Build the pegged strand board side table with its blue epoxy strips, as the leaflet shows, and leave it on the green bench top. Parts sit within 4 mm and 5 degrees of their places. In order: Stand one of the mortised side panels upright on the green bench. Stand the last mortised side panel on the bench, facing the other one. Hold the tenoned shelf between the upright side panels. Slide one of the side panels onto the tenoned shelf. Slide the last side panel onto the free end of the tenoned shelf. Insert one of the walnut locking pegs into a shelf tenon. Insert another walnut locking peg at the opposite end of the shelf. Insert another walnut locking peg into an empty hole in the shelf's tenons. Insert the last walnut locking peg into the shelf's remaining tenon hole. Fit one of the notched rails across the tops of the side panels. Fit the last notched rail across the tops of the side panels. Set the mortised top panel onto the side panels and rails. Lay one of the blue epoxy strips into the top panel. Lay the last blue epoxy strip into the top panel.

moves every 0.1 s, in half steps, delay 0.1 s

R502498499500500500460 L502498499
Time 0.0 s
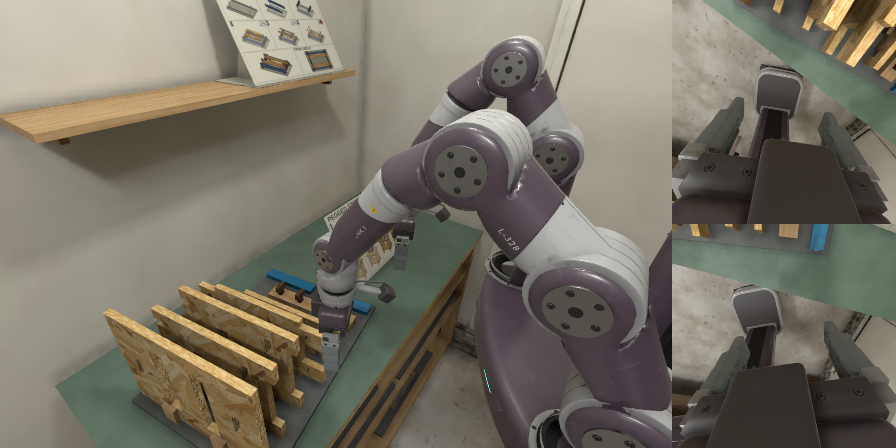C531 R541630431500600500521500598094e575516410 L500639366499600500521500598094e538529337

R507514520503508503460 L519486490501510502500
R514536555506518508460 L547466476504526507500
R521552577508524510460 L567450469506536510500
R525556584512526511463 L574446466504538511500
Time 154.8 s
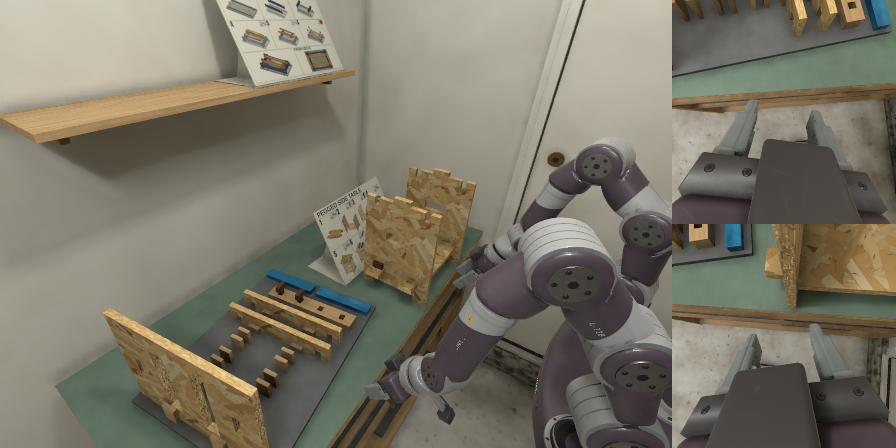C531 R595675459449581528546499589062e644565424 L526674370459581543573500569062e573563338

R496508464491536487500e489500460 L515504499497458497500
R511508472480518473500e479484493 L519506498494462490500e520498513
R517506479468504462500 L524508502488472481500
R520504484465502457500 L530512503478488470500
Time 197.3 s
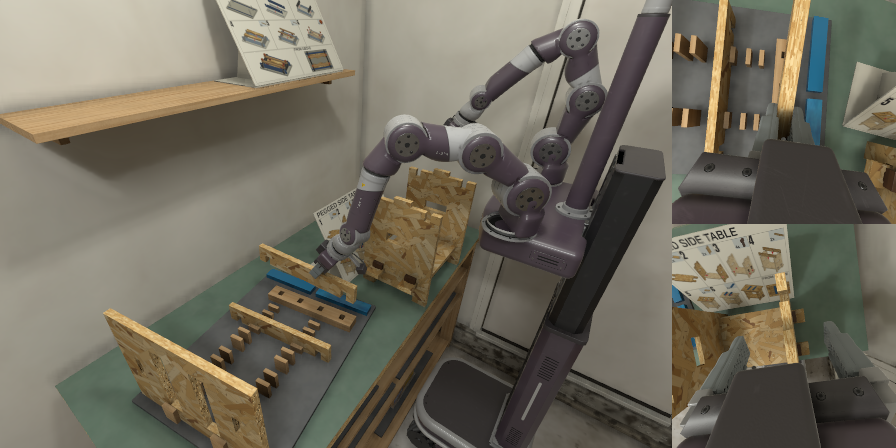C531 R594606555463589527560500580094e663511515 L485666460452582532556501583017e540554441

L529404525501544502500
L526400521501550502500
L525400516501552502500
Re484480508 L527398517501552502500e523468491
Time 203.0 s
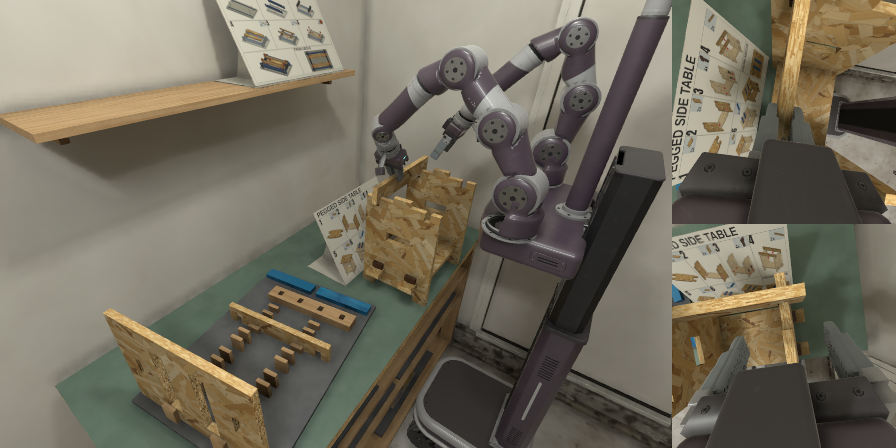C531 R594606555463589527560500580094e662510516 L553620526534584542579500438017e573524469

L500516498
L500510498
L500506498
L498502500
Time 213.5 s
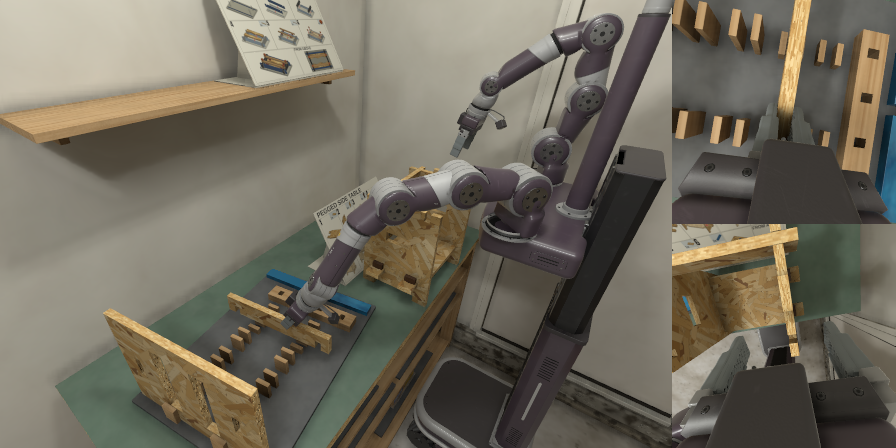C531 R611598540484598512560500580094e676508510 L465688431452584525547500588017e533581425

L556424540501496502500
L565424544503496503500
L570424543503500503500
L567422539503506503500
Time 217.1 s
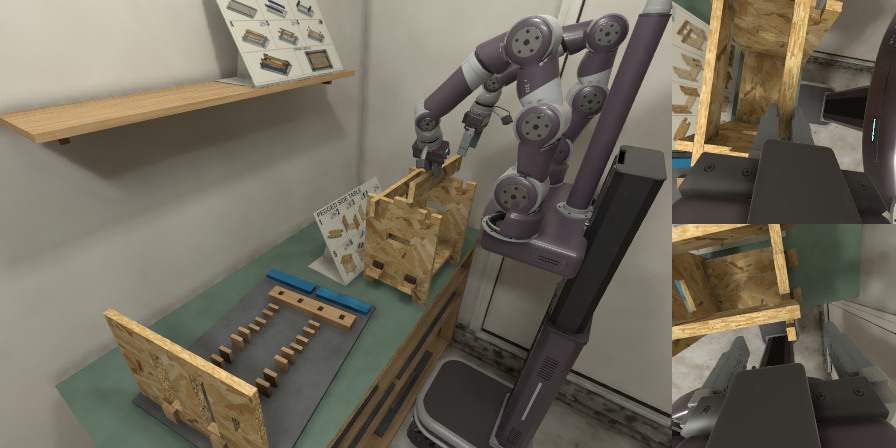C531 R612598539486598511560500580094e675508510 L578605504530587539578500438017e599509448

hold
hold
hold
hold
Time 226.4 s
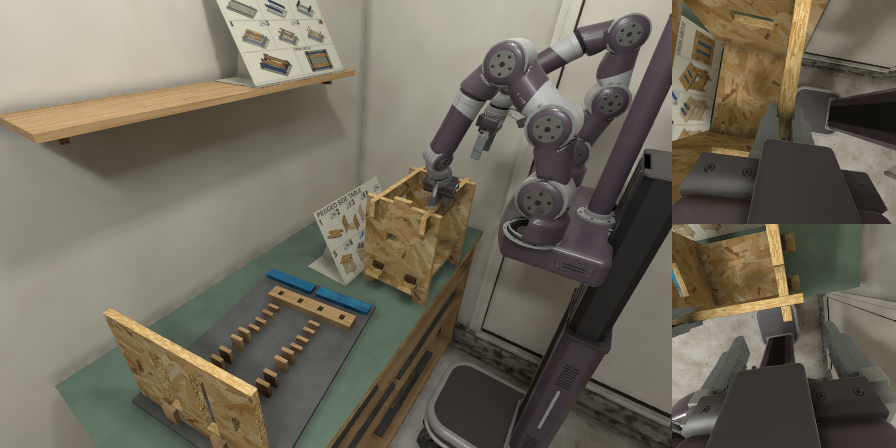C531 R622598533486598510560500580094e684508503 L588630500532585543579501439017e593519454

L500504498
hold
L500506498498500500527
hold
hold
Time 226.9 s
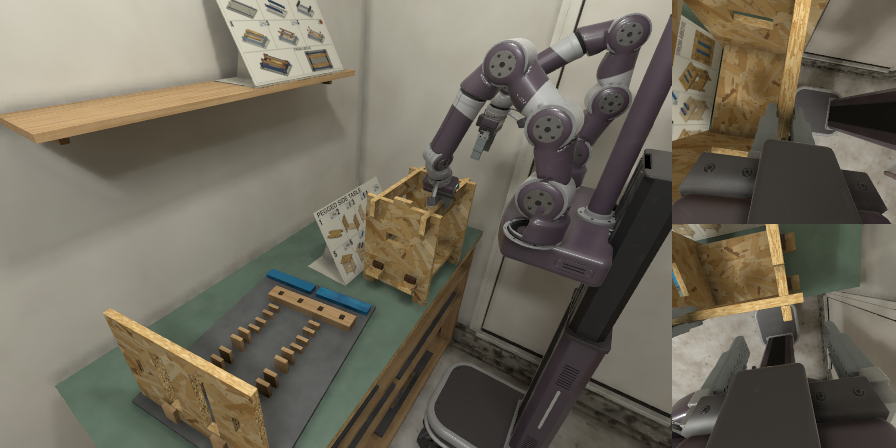C531 R622599533486598510560500580094e684508503 L588630500532585542579500439044e593520455

hold
hold
hold
hold
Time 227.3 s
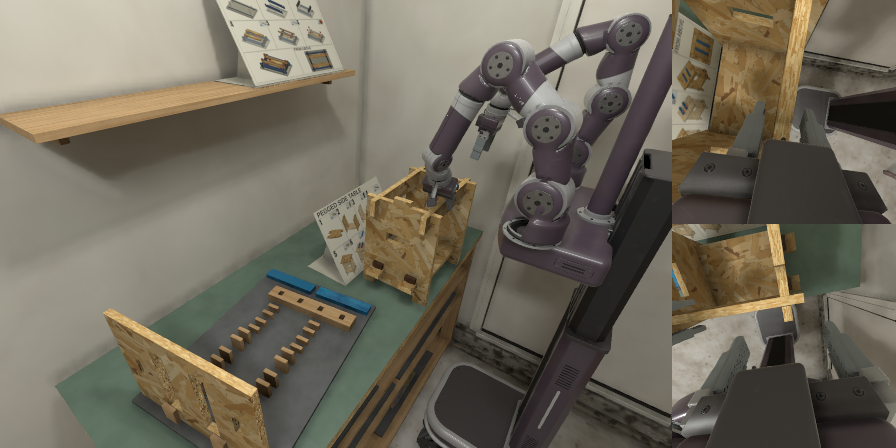C531 R621598533486598510560500580094e684508503 L588630500532585542579500439044e593520455

hold
L502498500
hold
hold
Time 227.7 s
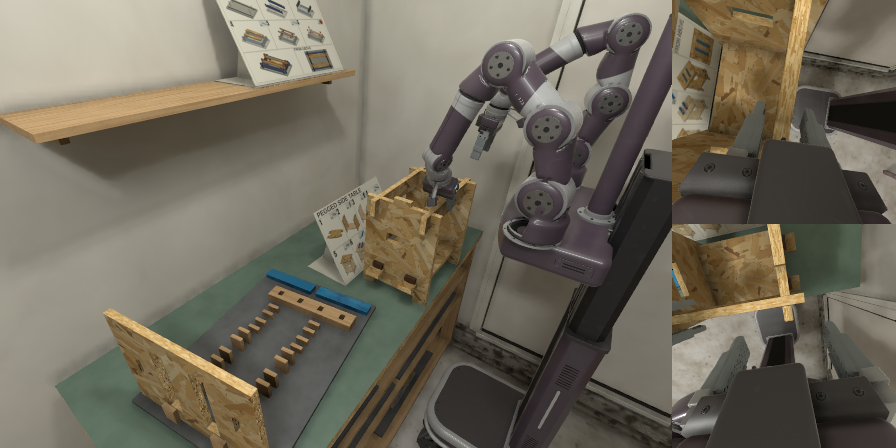C531 R621599533486598510560500580094e684508503 L588630500532585542579501439044e593520455

hold
L493464488502500500540
L483430477502500500540
L475422474502496500535
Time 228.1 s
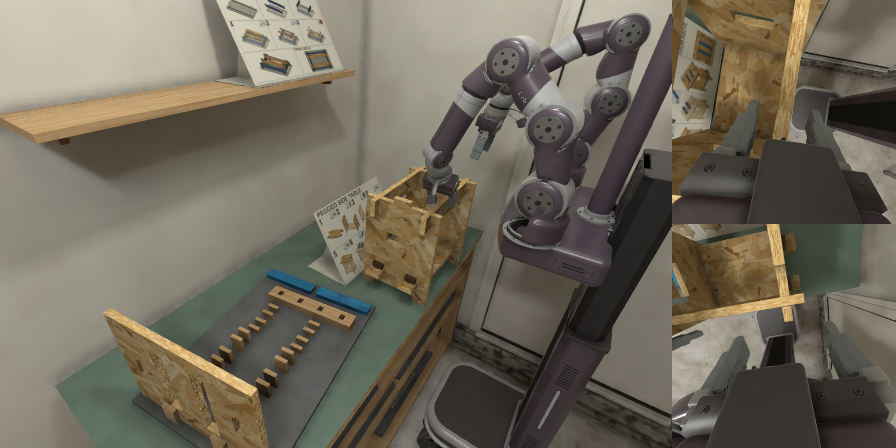C531 R621599533486599510560500580094e684508503 L586623498532585543579501439084e596516450

L472430481504490499500
L458440496512480495500
L446456512518468492500
L435466523523458491500
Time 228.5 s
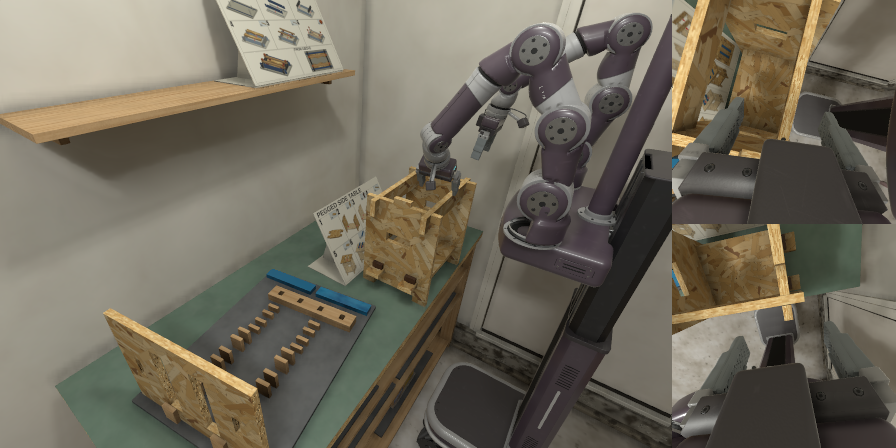C531 R622598532486598510560500580094e684508503 L577611496527580553587503451094e600512443

L429470528525454492500
L432472527525454492500
L430472524527452492500
L430472524527452490500
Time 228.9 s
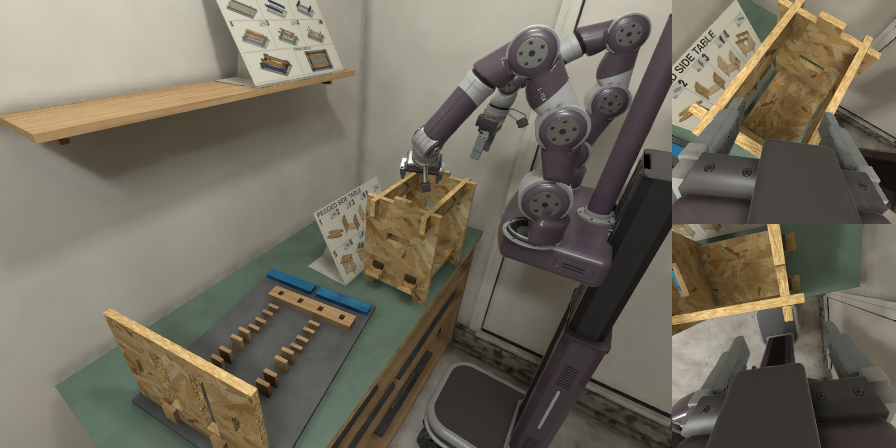C531 R621599533486598510560500580094e684508503 L562605502510567574599503484094e597513441

L435474523525456492500
L457484514515472495500
L485494505506488499500
hold
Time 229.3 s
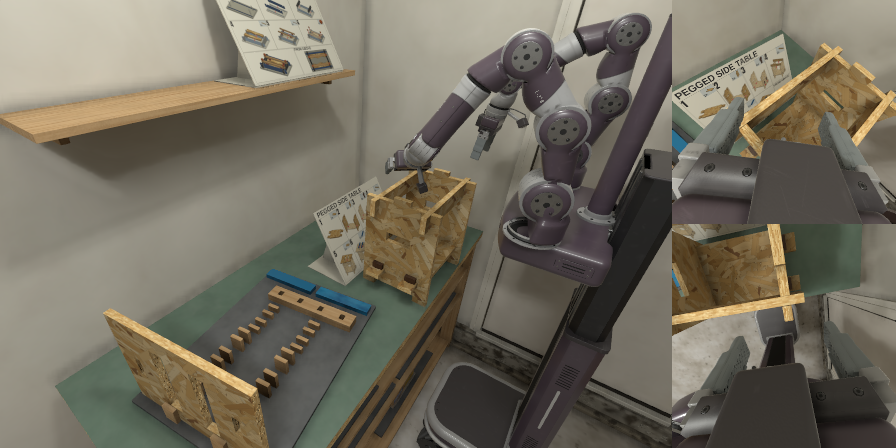C531 R621599533486598510560500580094e684508503 L553602506496558582600499505094e595514441

hold
hold
hold
B500502500
B501509500
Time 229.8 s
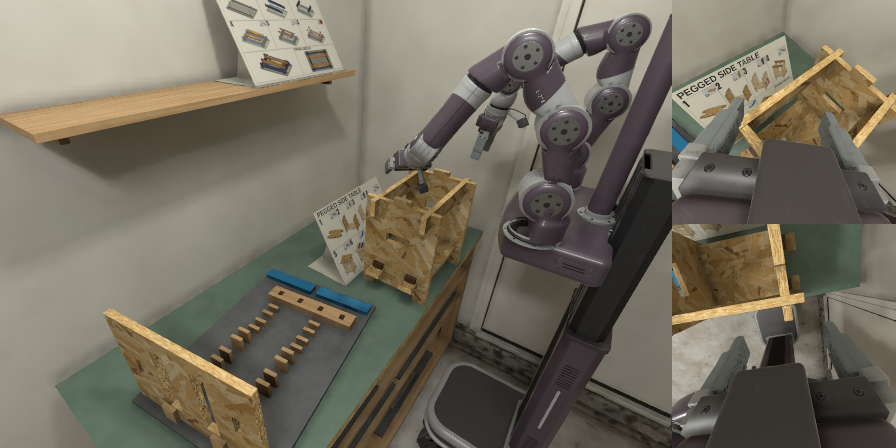C531 R621599532486598510560500580094e684508503 L553602506496557582600500505094e595514441

B502518500
B503528500
B504537500
B506546500
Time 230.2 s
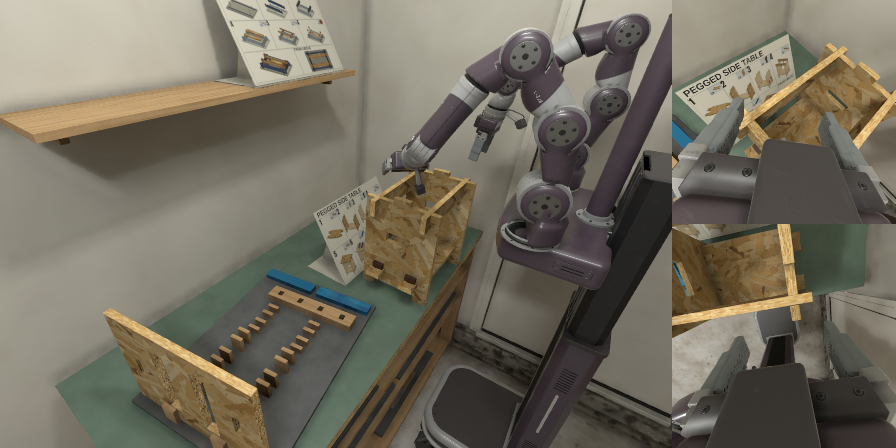C531 R616599527486598510560500580094e676508495 L548601500496558582600500505094e587514433

B507552500
B507557500
B508562499
B508566499
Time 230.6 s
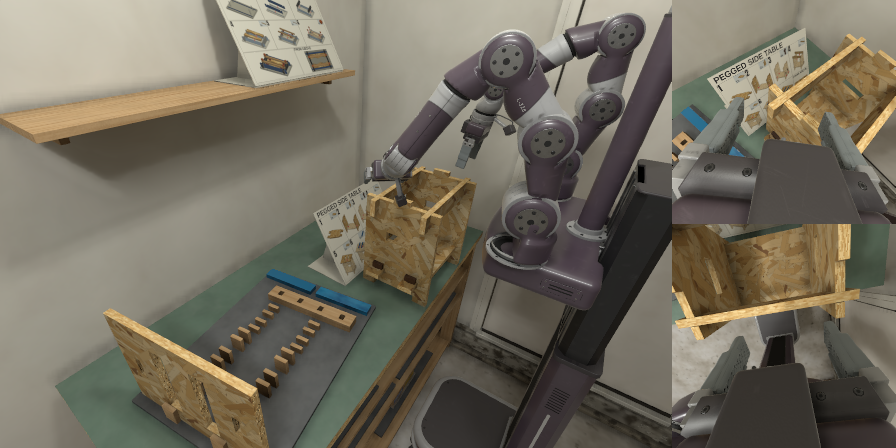C531 R599599509486599510560500580094e660508477 L531602483496558582600500505094e570514416

B508569500
B508569500
B509568500
B509566500
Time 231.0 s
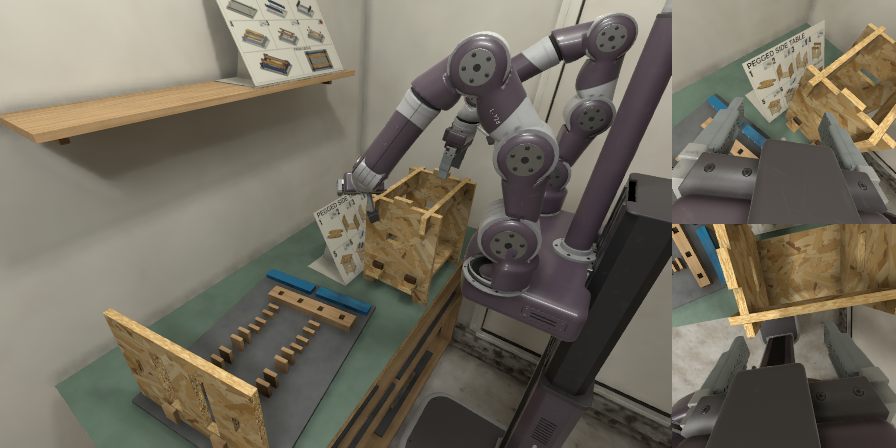C531 R579598488486598510560500580094e639508456 L510602461496557582600500505094e550514394

B508562500
B507557500
B506551500
B505544500
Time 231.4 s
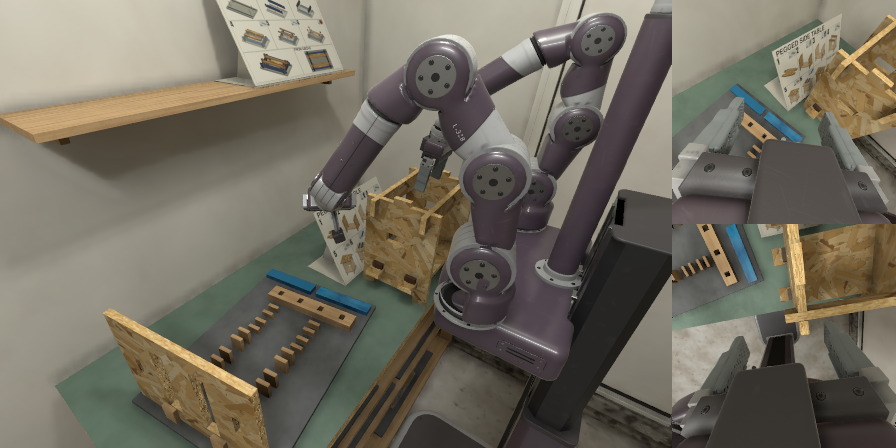C531 R560598469486599511560500580094e622508438 L492602442496557582600500505094e532514376

B504535500
B503526500
B502517500
B501508500
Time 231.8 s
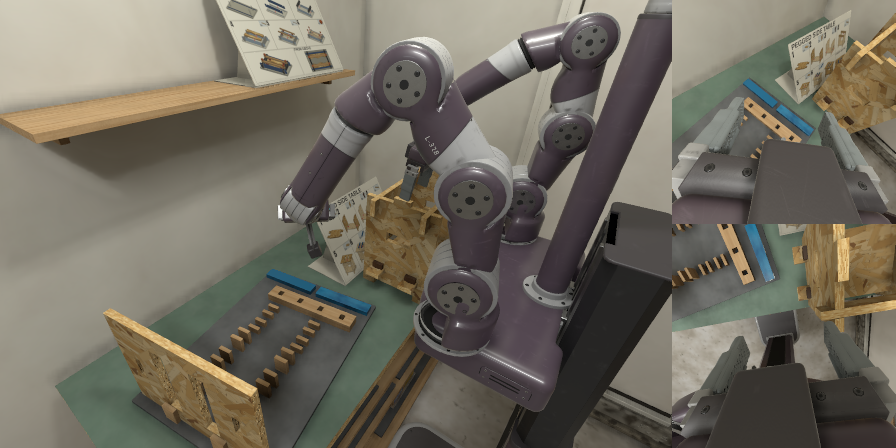C531 R551598459486599511560500580094e614508430 L483602432496557582600500505094e525514369

hold
hold
hold
hold
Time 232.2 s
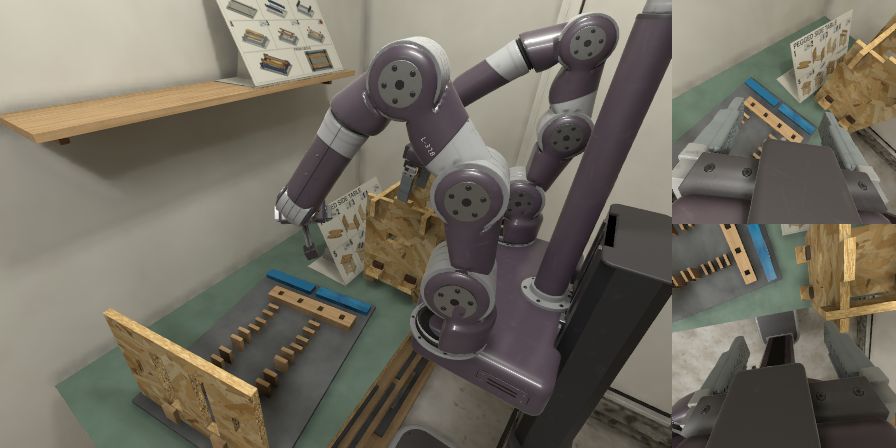C531 R551599459486598510560500580094e613508429 L482602432496558582600500505094e524514367

hold
hold
hold
hold
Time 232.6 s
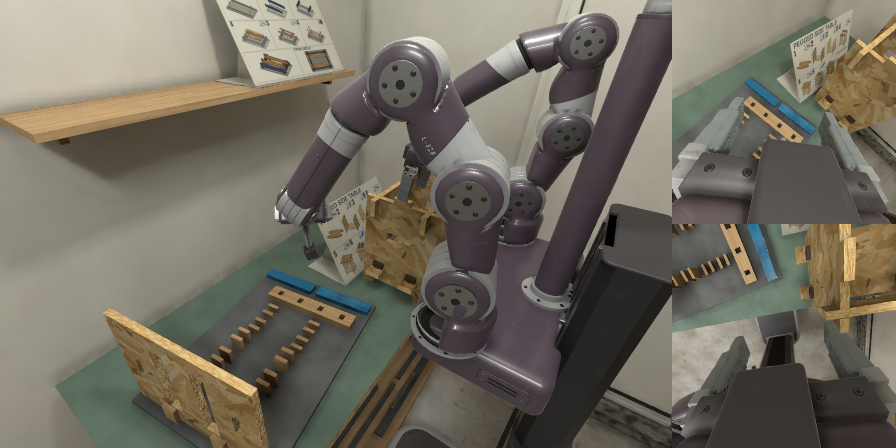C531 R550598458486598511560500580094e613508429 L482602431496557582600500505094e524514367

L480518489505478503500
L457538475509456506500
L447548465511448507500
L445550462511446507500
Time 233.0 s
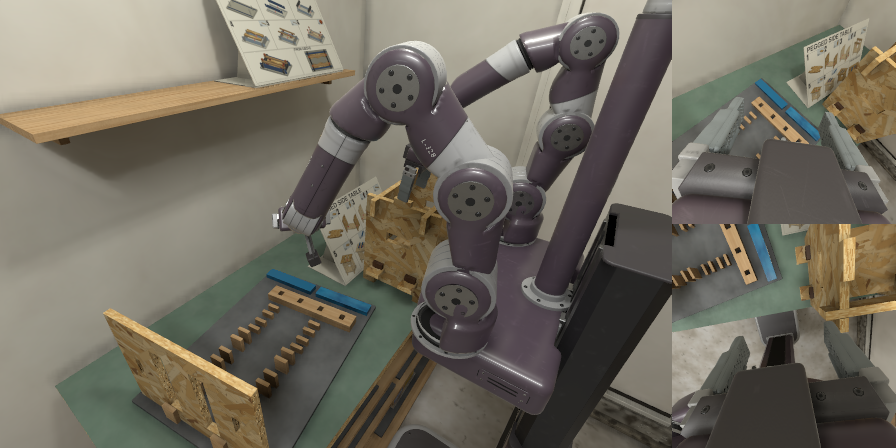C531 R551599458486598510560500580094e613508429 L476607429478553582597502525094e521518368

L445550462511446507500
L447550463509446506500
L446550460508444508500
L446548458510444509500
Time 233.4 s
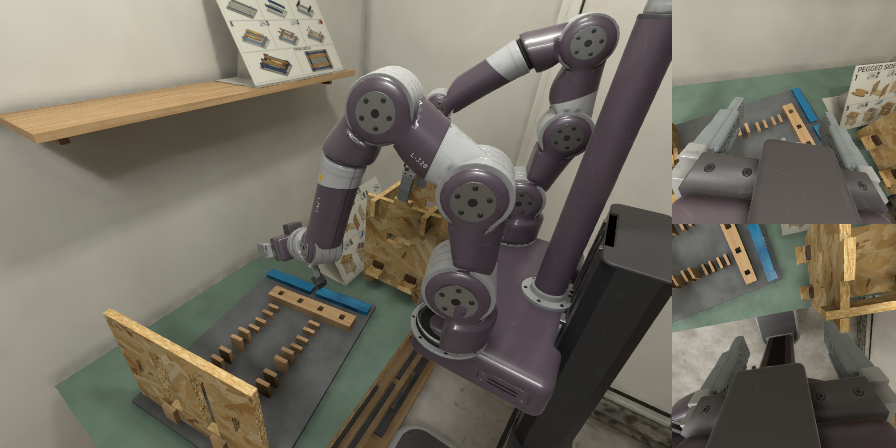C531 R550598458486598510560500580094e613508429 L464617421446545570580503560094e515527372

L448546459510444509500
L449548457509444506500
L453548458507444504500
L456546459506444501500
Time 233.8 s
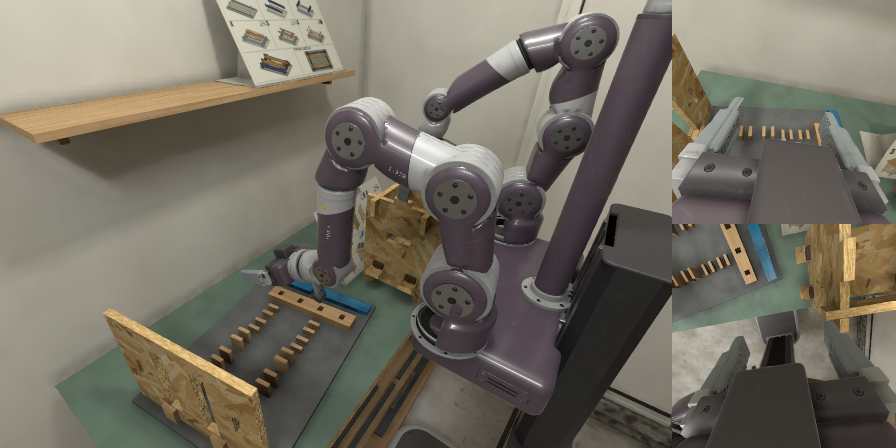C531 R550598458486598511560500580094e613508429 L452628412420538546550501586094e508539381

L460544460505444497500
L462542460506444493500
L466540461504444491500
L468542462505444489500
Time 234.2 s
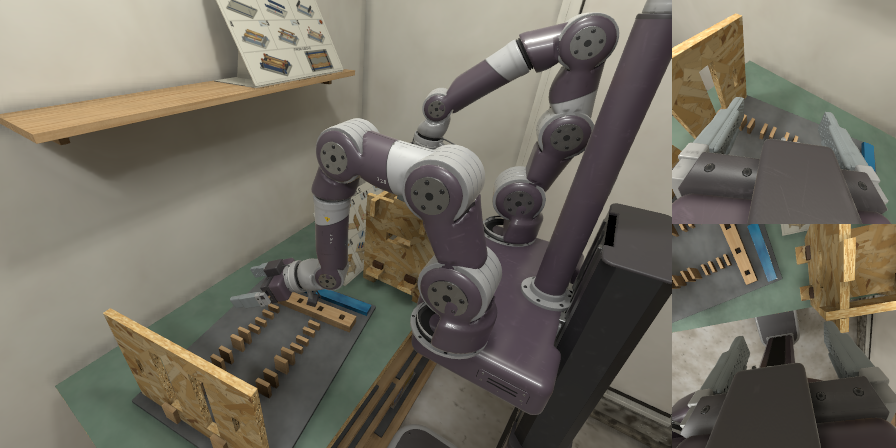C531 R550599458486598511560500580094e613508429 L443637403409539513512496599094e505547390

L470540464505446489500
L472542464505446489500
L472542464505444487500
L473540467505444487500
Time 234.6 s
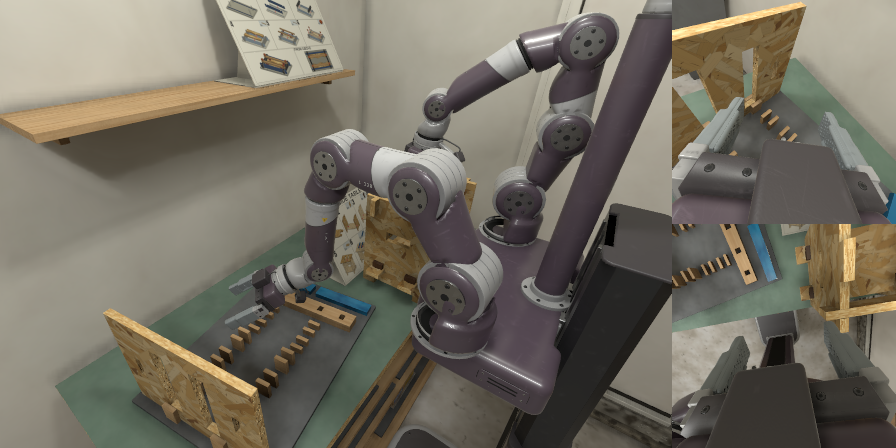C531 R550599458486598511560500580094e613508429 L436646395414547478473494596094e501554396

L473540467505446487500
L475542467505446489500
L475540467505446489500
L475540467505448489500
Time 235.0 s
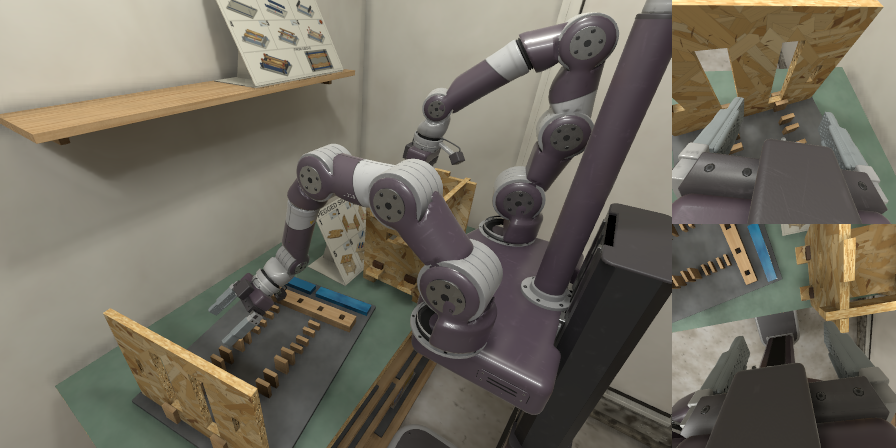C531 R550599458486598510560500580094e613508429 L430655388434555449436495577094e493563399

L475540467505448487500
L478538470505452489500
L490522483504470493500
L499506494
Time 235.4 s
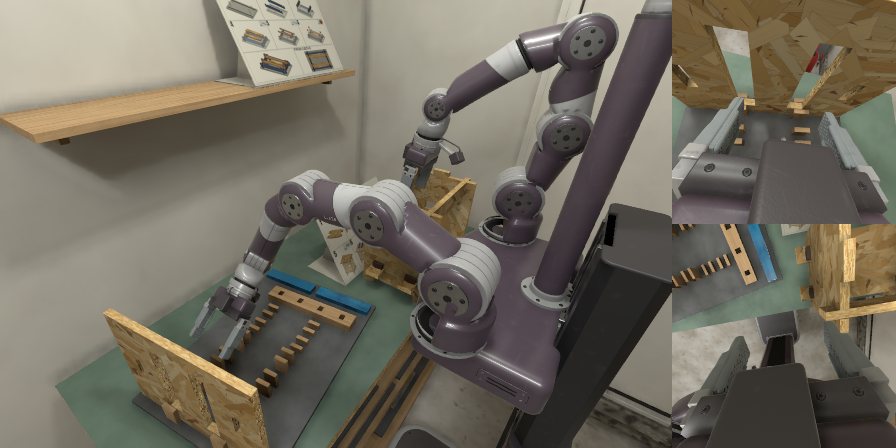C531 R550599458486598510560500580094e613508429 L425664381461561431413500549094e485576398

hold
L504496499
hold
hold
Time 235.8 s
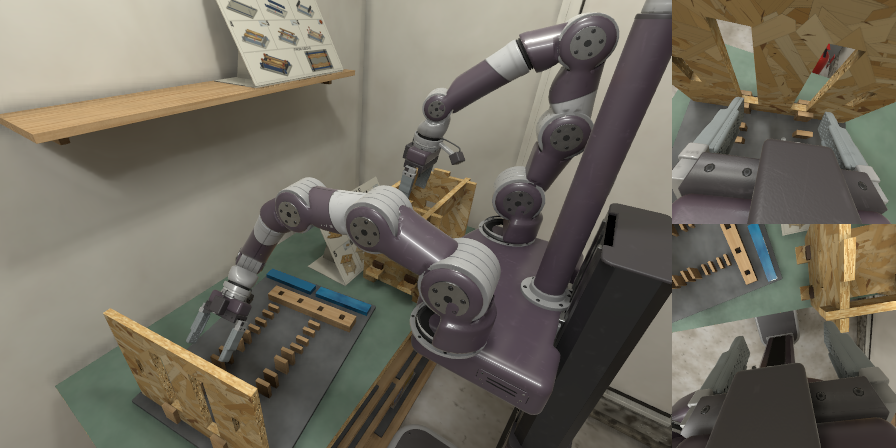C531 R551598458486598510560500580094e613508429 L426664381463562431412500547094e485576398

L490514473500498502500
L480528448
L478534439500498502500
L479532442
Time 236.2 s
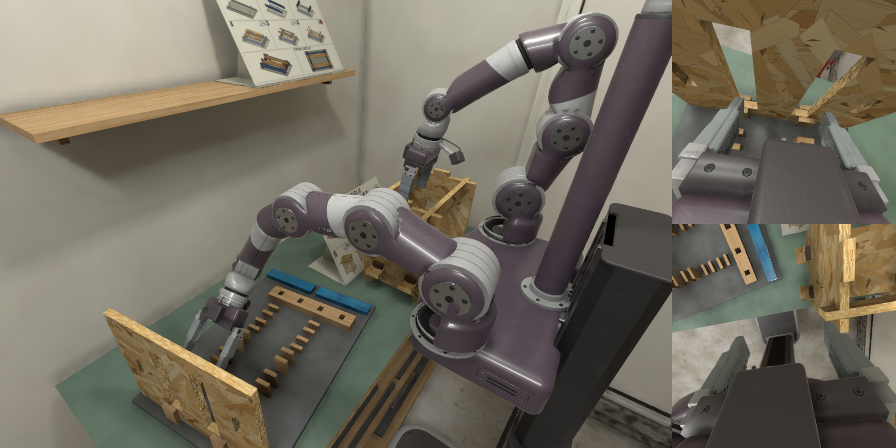C531 R550599458486599510560500580094e613508429 L423668374463561430411500546094e482580394

L483530451
L485526461
L485524468
L486522472
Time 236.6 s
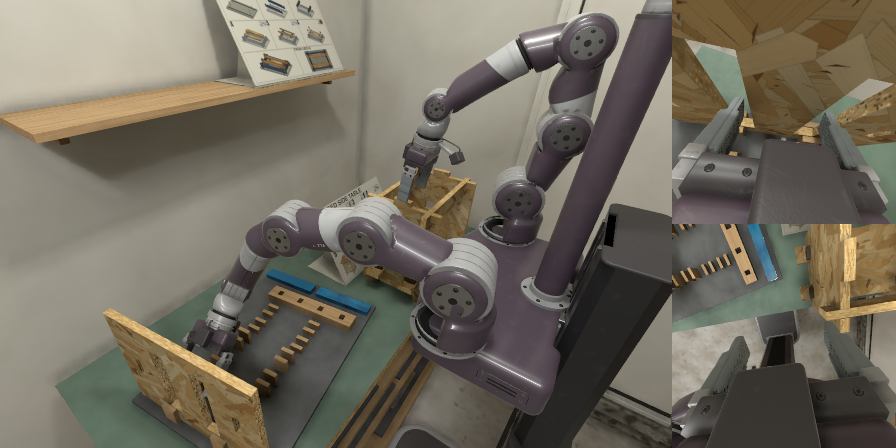C531 R550599458486598510560500580094e613508429 L419675364464561430411500546094e479586388

L486522472
L488522472
L494512482
L499502494
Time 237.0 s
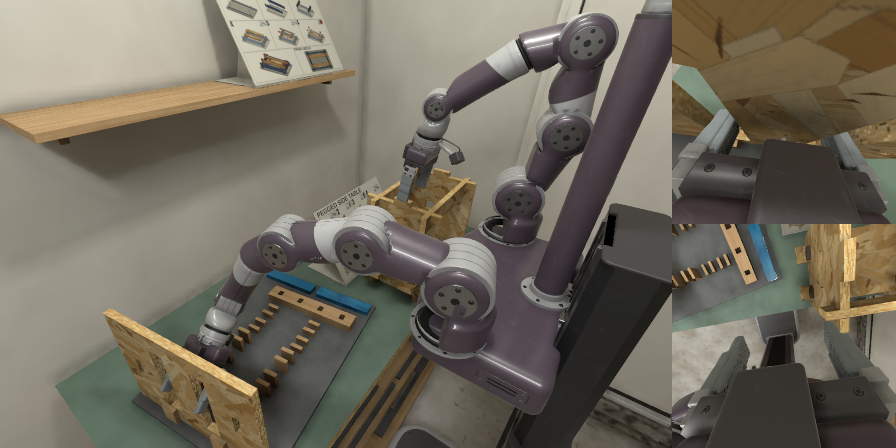C531 R550599458486599510560500580094e613508429 L416680358464561430411500546094e477591385

hold
hold
hold
hold
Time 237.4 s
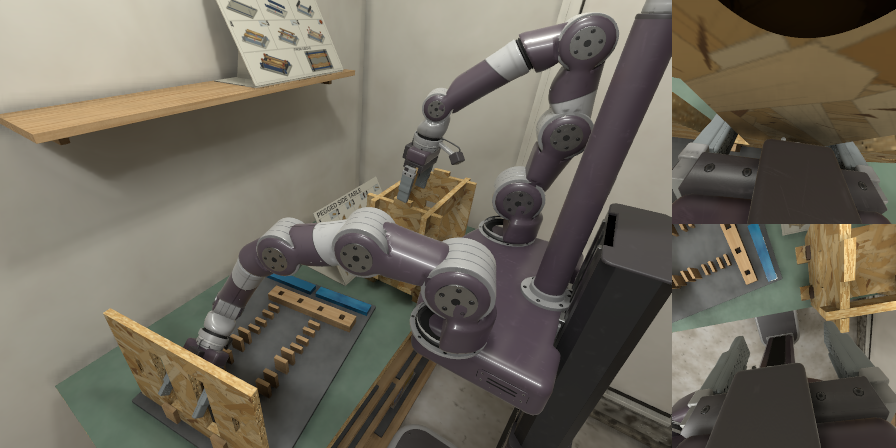C531 R550599458486599510560500580094e613508429 L415680358463561430411500546094e477590385

L502498500
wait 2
L502498500498500500460
L502498500498500500460
L501496502500500502490
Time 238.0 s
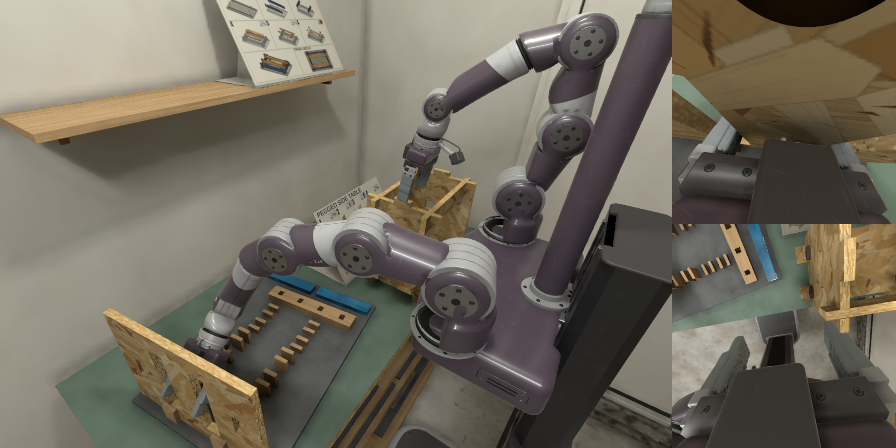C531 R550598458486598510560500580094e613508429 L416680358464561429411500546083e477591385

L500496500500500502490
L500496500501500502490
hold
hold
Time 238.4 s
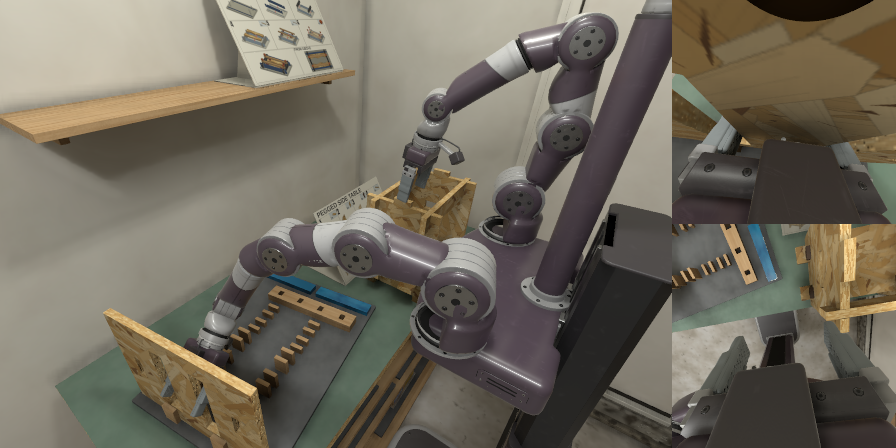C531 R550599458486599510560500580094e613508429 L416680358464561429411501546083e477591385

R474494523503500505500 L501472502501500502500
R444490546508500510500 L501450502
R433490558509500513500 L500432502
R435490558509500513500 L503424505
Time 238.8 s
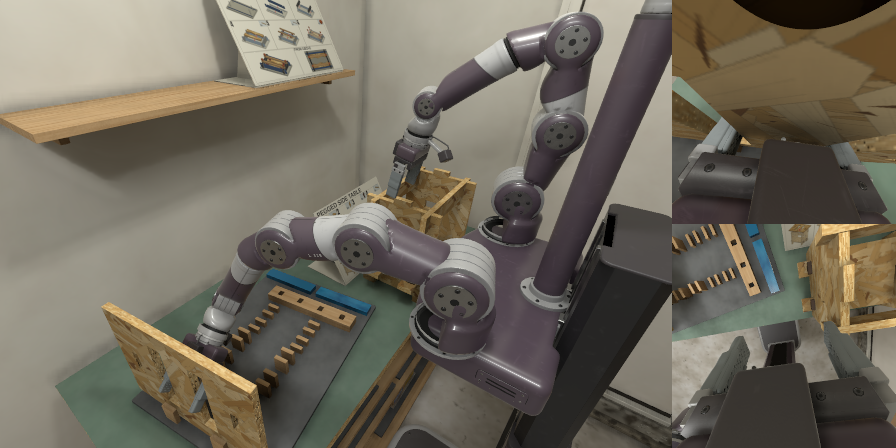C531 R540597466481597514560500580094e606508432 L415674358463561430411500546083e478583385

R435488558509500513500 L504424507501498502500
R435488558509500513500e443498532 L507428512504498507500e504466501
R435488558509500514500e465498518 L514434526517494514500e516438504
R437490555509500513500e452508530 L520436544528490521500e520424509
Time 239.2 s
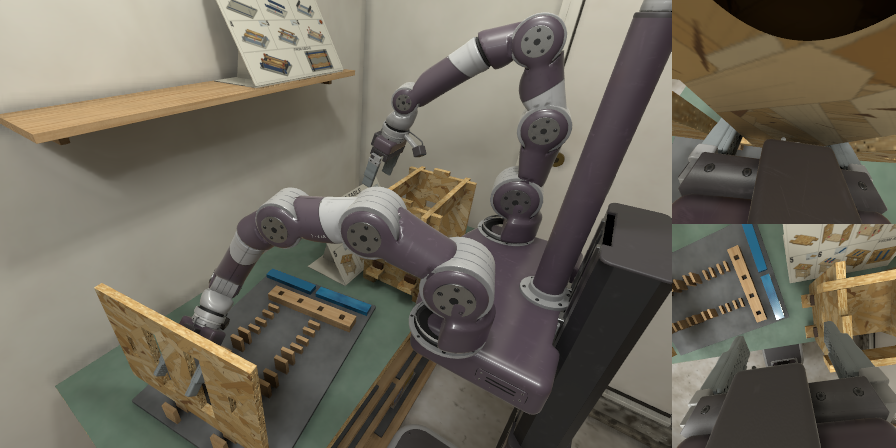C531 R525595478473594520560500580094e595508438 L416661361461563433411492545083e481570385

R463494534506500508500e469508519 L526440554531488524500e526426510
R488496514e486500509 L528440556531488524500
L528440556533488524500
L528438554534488522500
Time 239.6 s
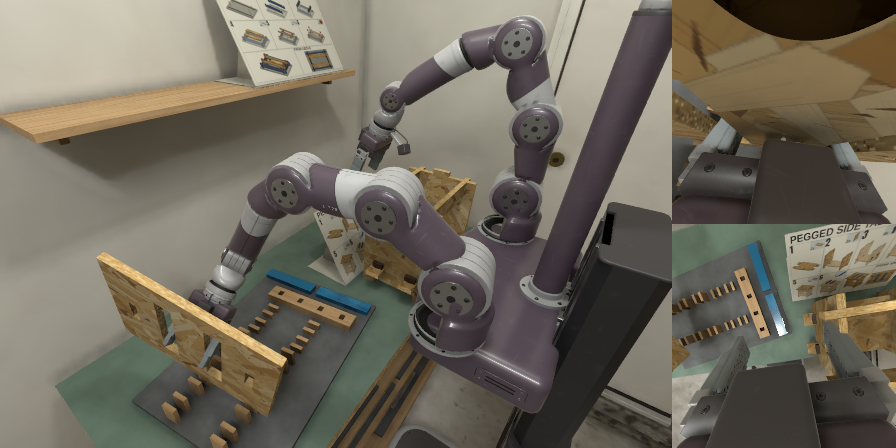C531 R519594482471593522560500580094e591509440 L421650373452569446412464532083e488555387

L528438554534488522500
L526440556533488524500
L525440557533488524500
L525440557534490522500
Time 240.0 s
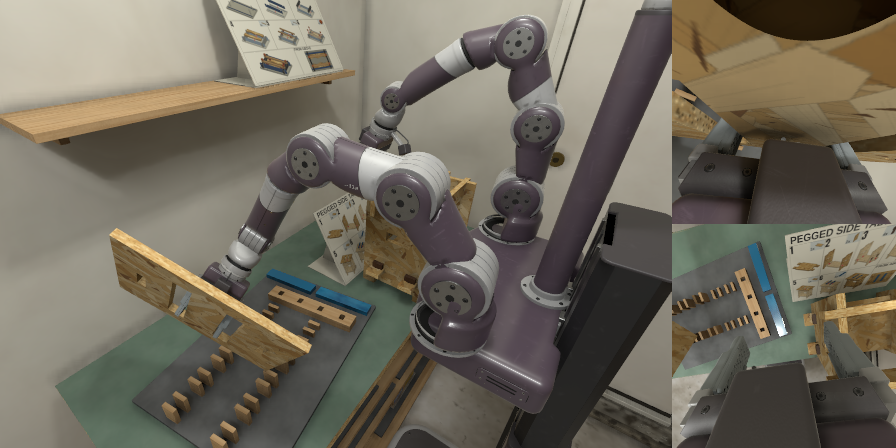C531 R519594482470593522560500580094e591509440 L425641383443571458419443514083e495546387

L526438556536490523500
L528438554534490522500
L531442559534490521500
L534448564534490514500
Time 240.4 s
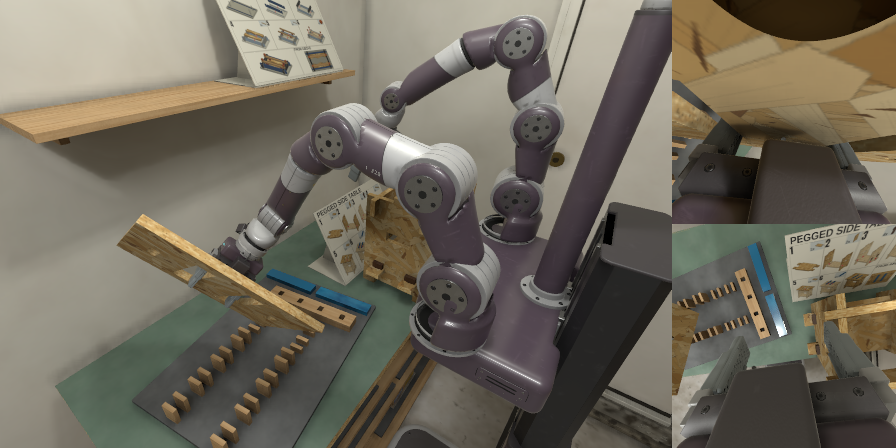C531 R519594482470593522560500580094e591509440 L430629396431567473433427488083e507537387

L540456575534490506500
L544464584533490500500
L550472592536492496500
L555476597537494490500
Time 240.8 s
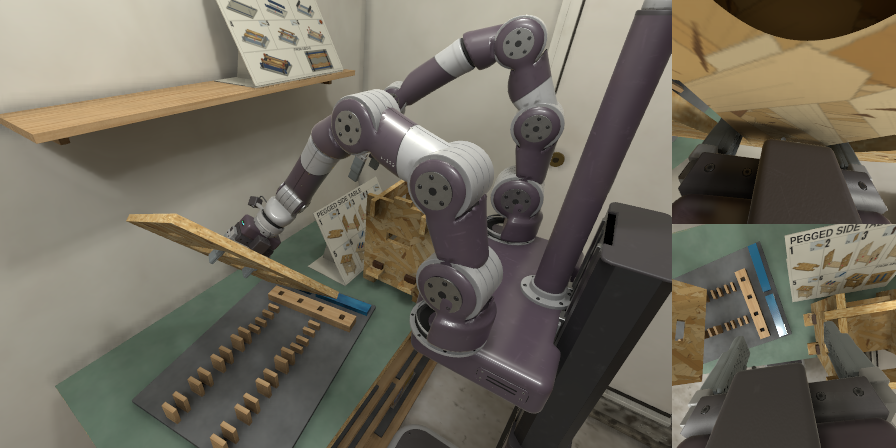C531 R519594483470593522560500580094e590509440 L439623414432572484437432464083e515533390

L557476598536494488500
L556474602538492488500
L556476602537492490500
L556476602538494488500
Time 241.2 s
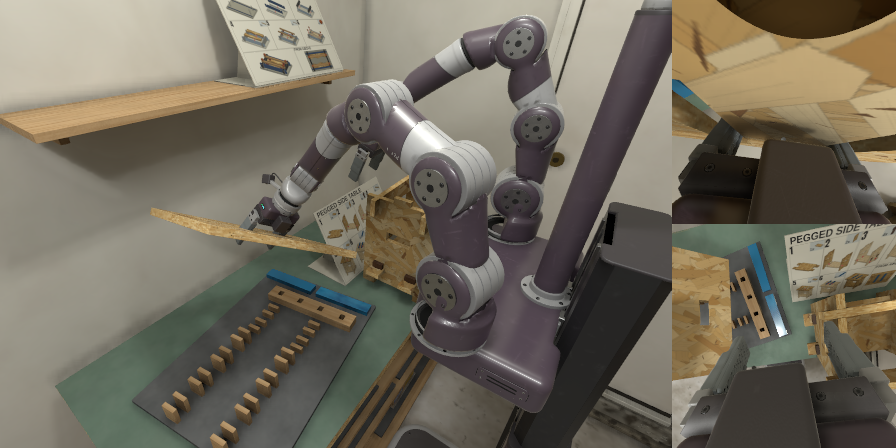C531 R519594483470593522560500580094e591509440 L448621432439579498435448445083e518530392

L558474602538494488500
L558474600538494488500
L556474600538494488500
L556472600538494488500
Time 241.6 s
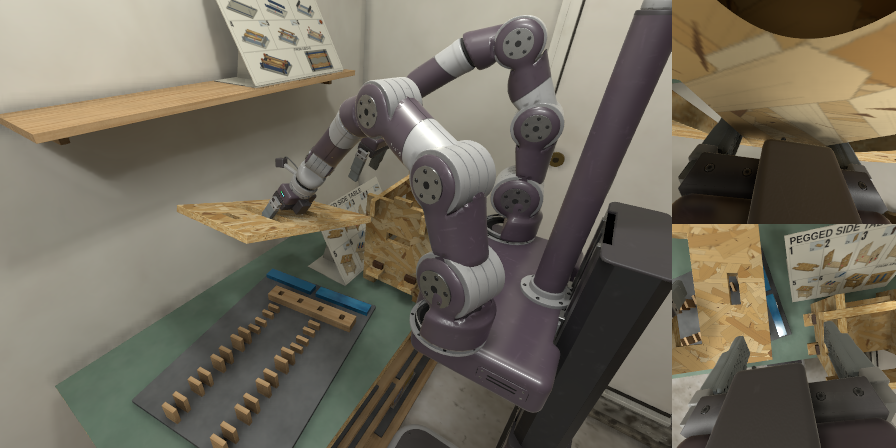C531 R520594483470593522560500580094e591509440 L461619456446582519436474428083e523530398

L558470600540494489500
L556472594535496490500
L536478558522500493500
L515484522
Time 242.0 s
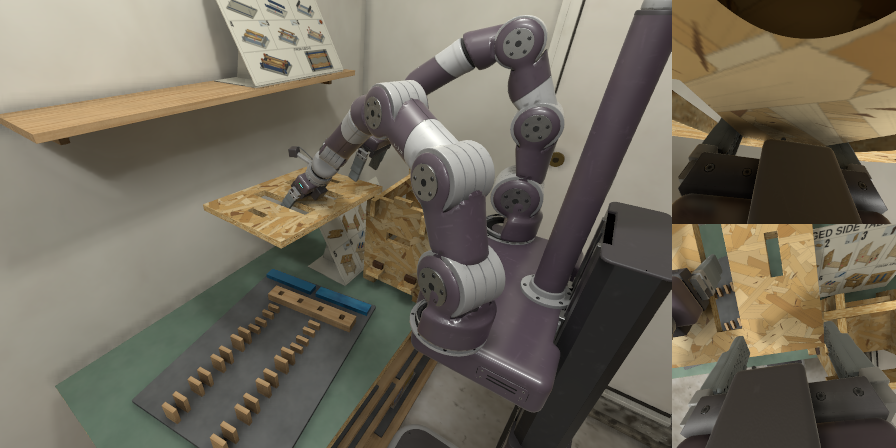C531 R520594483470593522560500580094e591509440 L470616474450580534439496421083e527532402

hold
hold
L503488497
hold
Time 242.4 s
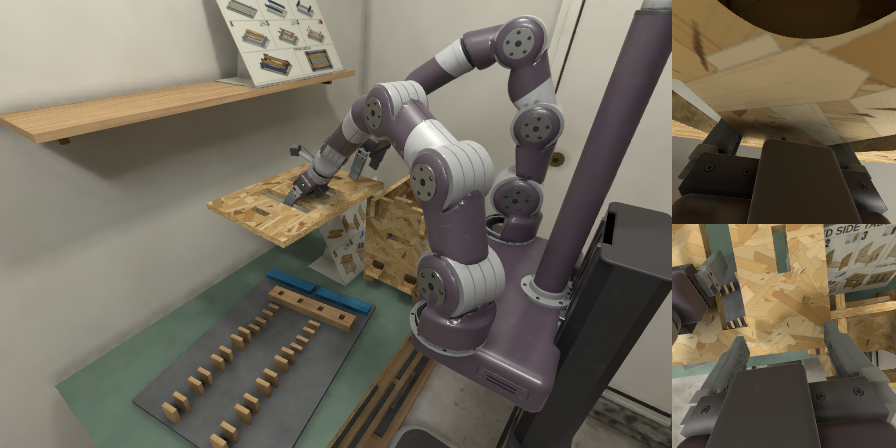C531 R519594483470593522560500580094e591509440 L470616475450579535438496422083e527532402

R505498497 L505488497
R505496495 L505488495
L503488495
hold
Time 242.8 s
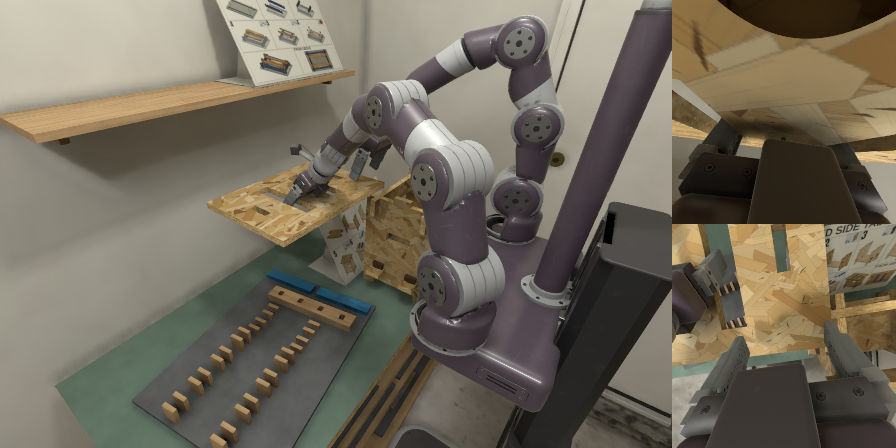C531 R520594483470593522560500580094e591509440 L470615475450579536438496422083e527532402

L503490497502498500500
hold
B499498500
B496493500
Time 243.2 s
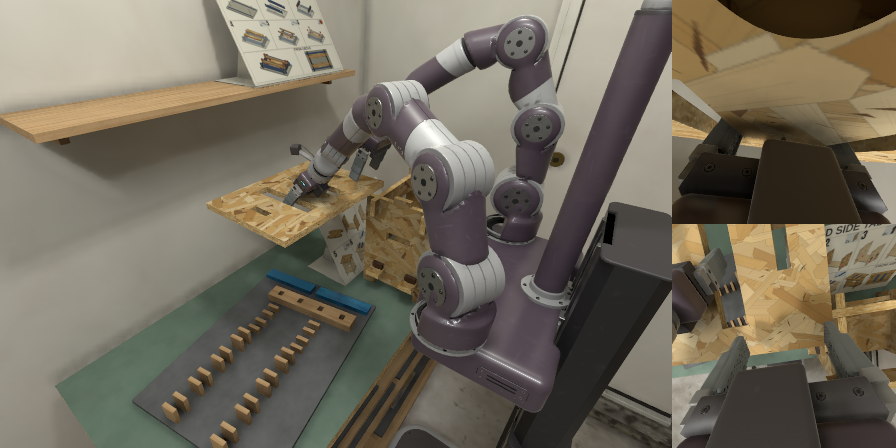C531 R520594483470593522560500580094e591509440 L470615475450579536439497421083e527532402

B492485500
B488477500
B484469500
B480462500
